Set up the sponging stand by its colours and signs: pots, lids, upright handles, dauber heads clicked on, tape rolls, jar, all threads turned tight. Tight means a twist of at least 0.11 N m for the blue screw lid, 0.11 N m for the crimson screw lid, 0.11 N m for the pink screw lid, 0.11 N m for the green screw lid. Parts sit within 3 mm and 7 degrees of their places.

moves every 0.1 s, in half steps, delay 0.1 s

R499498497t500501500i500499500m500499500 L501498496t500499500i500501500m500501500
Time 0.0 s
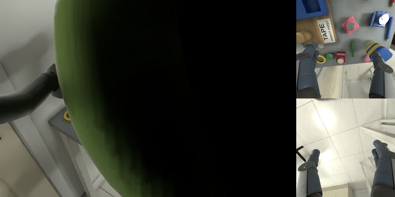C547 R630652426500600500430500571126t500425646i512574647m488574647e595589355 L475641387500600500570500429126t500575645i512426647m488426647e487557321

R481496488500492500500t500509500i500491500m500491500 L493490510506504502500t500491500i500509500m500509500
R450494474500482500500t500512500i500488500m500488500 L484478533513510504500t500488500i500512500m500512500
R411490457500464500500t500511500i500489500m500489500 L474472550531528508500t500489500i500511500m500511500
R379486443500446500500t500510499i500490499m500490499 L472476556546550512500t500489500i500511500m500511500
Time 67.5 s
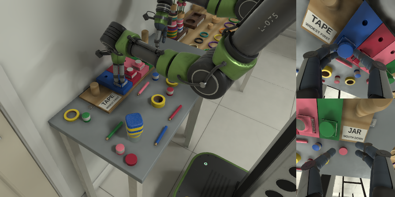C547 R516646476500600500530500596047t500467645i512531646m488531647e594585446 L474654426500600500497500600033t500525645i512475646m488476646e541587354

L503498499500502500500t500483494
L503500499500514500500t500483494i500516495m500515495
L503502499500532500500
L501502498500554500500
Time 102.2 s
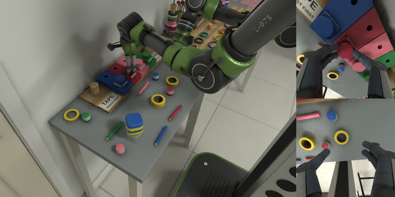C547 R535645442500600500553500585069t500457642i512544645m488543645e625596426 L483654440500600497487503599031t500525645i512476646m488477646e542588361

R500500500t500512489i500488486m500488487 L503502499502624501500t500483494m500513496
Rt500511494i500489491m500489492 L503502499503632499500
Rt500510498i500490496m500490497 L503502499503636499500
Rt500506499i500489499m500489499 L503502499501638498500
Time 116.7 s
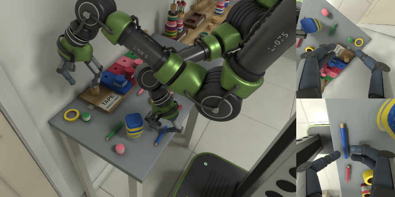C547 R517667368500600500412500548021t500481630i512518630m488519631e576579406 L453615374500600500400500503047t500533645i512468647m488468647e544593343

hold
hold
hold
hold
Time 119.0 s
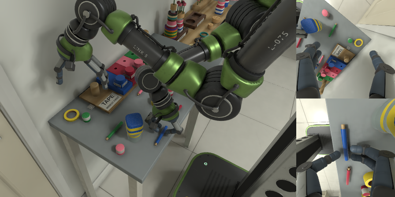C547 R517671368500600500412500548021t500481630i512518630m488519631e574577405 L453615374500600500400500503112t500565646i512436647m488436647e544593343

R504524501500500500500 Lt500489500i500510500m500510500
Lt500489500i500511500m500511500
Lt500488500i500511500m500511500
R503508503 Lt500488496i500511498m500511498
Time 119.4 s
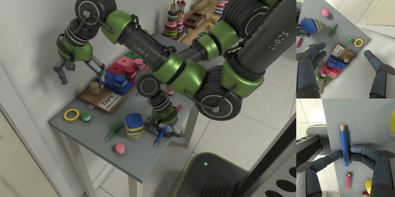C547 R517674368500600500412501547020t500481628i512518630m488518630e571575404 L453615374500600500400500503083t500550646i512450647m488450647e544593343

Rt500498502 Lt500488491i500511493m500511493
R503508503t500498503 Lt500487485i500512487m500512487
Rt500498503 Lt500488488i500512486m500512486
Ri500499501m500499501 Lt500489492i500511490m500511490
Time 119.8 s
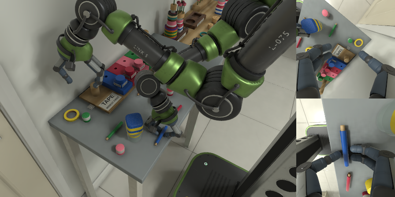C547 R517674368501600499412501547020t500481628i512518630m488518630e571575404 L453615374500600500400500503054t500536634i512464637m488464637e544593343

Rt500503502i500496501m500496501 Lt500490497i500510496m500510496
Ri500495500m500495500 Lt500490499i500509499m500509499
Ri500495500m500495500 Lt500497500i500503500m500503500
Rt500503501i500495500m500495500 Lt500496498i500503499m500503499
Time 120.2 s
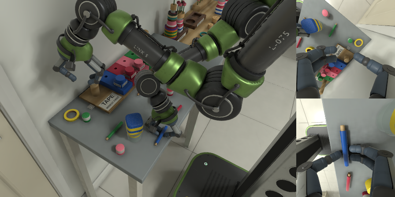C547 R517674368501600499412501547014t500483628i512515631m488515630e571575404 L453615374500600500400500503030t500523630i512476631m488476631e544593343

Rt500503501i500495500m500495500 Lt500495500i500505500m500505500
Rt500503501i500495500m500495500
Rt500499501i500499500m500500501 Li500505500m500505500
Rt500503499i500498499m500498499 Lt500498499i500502499m500502499
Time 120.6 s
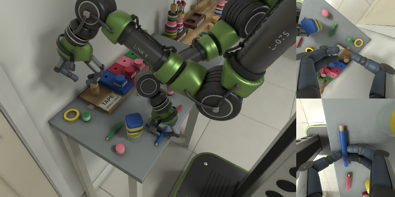C547 R517674368500600499412501548008t500485628i512510631m488510631e571575404 L453615374500600500400500503020t500518629i512481631m488481631e544593343

Rt500507497i500495497m500495497 Lt500499500i500501500m500501500
Rt500509495i500493496m500493496 Lt500497499i500502499m500502499
R506492502500502500500t500508496 L510510509504502489500t500494497i500504498m500504498
R506470502497504501500 L521526519508502473500t500501500i500501500m500501500
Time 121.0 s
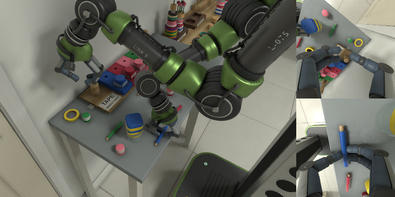C547 R516674368500600500412500548006t500487627i512510629m488510629e571575404 L453615374500600500400500503016t500516629i512483630m488483630e544593343

R505440504489518503500 L531538529512502456500i500500501m500500501
R505414504477536505500 L535544534516504442500
R503398509467556506500 L537548537520504431500
R493388521455574509500 L537554537523506419500t500500501
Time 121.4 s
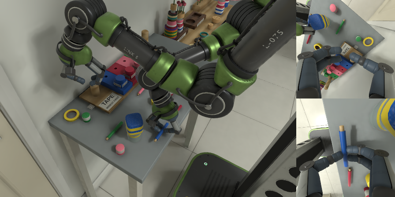C547 R516663368497599490421504562006t500487627i512510630m488510629e583585412 L458623380530595508405530507017t500518629i512483630m488483630e536590345

R478388535446588510500 L539558537526506412500
R449416562445588510500 L539558537526506410500
R421448584450580507500 L539556537526506412500
R402476599465556506500 L537552535522504423500
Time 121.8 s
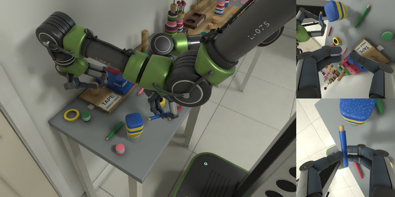C547 R511649374484594469452520586006t500487627i512510630m488510630e597591422 L465631386568571517427566515017t500517630i512483631m488483630e520582348

R394492605 L536550532518502435500
R401496597 L533542527513502452500
R416496581 L531534520509500465500
R445496556 L537526516506500481500
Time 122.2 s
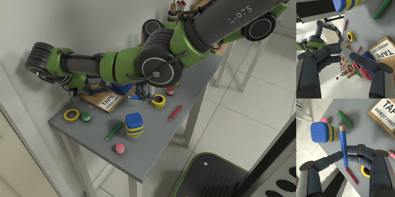C547 R494647390476589462468530590006t500487627i512510630m488510630e585587427 L470639391589540521455586525017t500517630i512483631m488483630e505571352

R473496531 L550522514
L557518512501500498500
L555514511
L543510509
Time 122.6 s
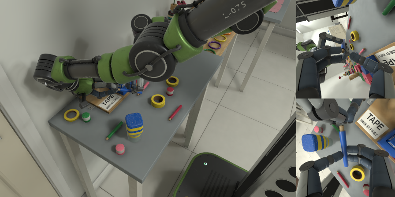C547 R488647395476589462468529590006t500487627i512510630m488510630e581585428 L477643393591534521461588526017t500517630i512483631m488483630e510575352

L531508508
R499500502 L520506504
hold
hold
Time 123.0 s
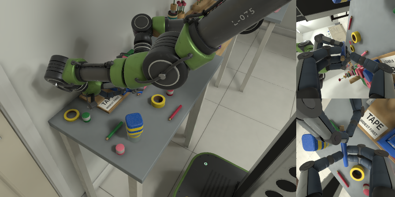C547 R488647395476589462468529590006t500487627i512510630m488510630e581585428 L481644394591534521461588526017t500517630i512483631m488483630e514578351

hold
hold
hold
hold
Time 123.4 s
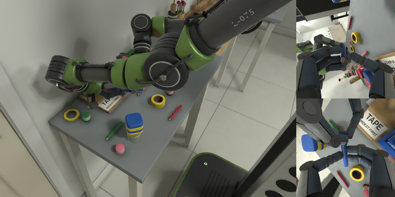C547 R488647395476589462468529590006t500487627i512510630m488510630e581585428 L482644394591534522461588526017t500517630i512483631m488483630e514578351

R504498501 L504498501
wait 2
L504496499501500498500t500498500i500502500m500502500
L504496499501500496500t500495500i500505500m500505500
L504496501t500495500
Lt500495500i500505500m500505500
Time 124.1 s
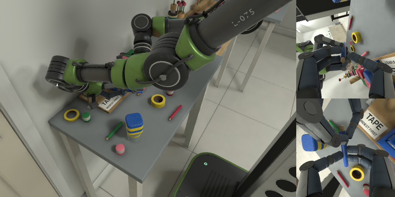C547 R488647395476589462468529590006t500487627i512510630m488510630e581585428 L482644394592533522462589526011t500514630i512486631m488486631e513577351

Lt500495500i500505500m500505500
Lt500495500i500505500m500505500
Lt500495500i500505500m500505500
Lt500500499i500505500m500499500
